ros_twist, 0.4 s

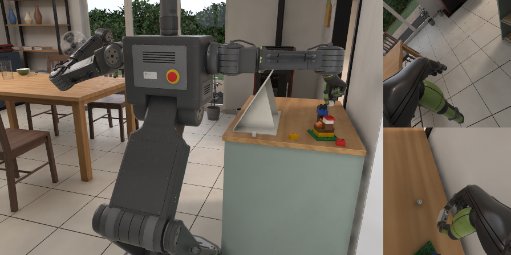R 500 -581 936, 0 0 -100, 76 -65 0, 15, tips 16 26 124, 16 66 125, 6 45 62, -10 42 56, -22 42 51. L 388 444 1027, 0 0 -100, -100 0 0, 96, tips 15 12 123, 21 -106 124, 4 -106 125, -13 -107 122, -28 -104 102. Base. Camera -1017 -465 1265, 89 33 -31, 35 -94 0

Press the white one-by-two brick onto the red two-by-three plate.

right_twist: {linear: {x: -0.195, y: -0.044, z: 0.021}, angular: {x: 0.00, y: -0.01, z: -0.67}}
right_gripper: {position: 0.000}
right_thumb: {thumb_x: 0.000, thumb_y: 0.000, thumb_z: 0.000}
right_index: {index_x: 0.000, index_y: 0.000, index_z: 0.000}
right_middle: {middle_x: 0.000, middle_y: 0.000, middle_z: 0.000}
right_ring: {ring_x: 0.000, ring_y: 0.000, ring_z: 0.000}
right_little: {little_x: 0.000, little_y: 0.000, little_z: 0.000}
left_twist: {linear: {x: 0.000, y: -0.001, z: 0.001}, angular: {x: 0.00, y: 0.00, z: 0.00}}
left_gripper: {position: 0.096}
left_thumb: {thumb_x: 0.000, thumb_y: 0.000, thumb_z: 0.000}
left_index: {index_x: 0.000, index_y: 0.000, index_z: 0.000}
left_middle: {middle_x: 0.000, middle_y: 0.000, middle_z: 0.000}
left_ring: {ring_x: 0.000, ring_y: 0.000, ring_z: 0.000}
left_little: {little_x: 0.000, little_y: 0.000, little_z: 0.000}
cmd_vel: {linear: {x: 0.000, y: 0.000}, angular: {z: 0.000}}
